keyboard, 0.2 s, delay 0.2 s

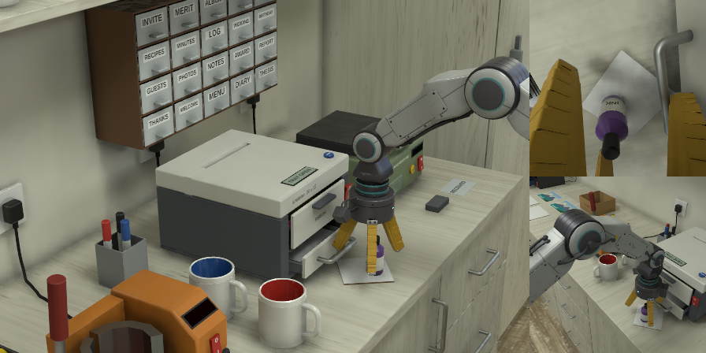R 193 835 1530, -1 100 0, -84 -1 54, 101. Camera 1731, -1 39 92, 100 1 0

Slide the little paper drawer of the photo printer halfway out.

> d7 s5 x1
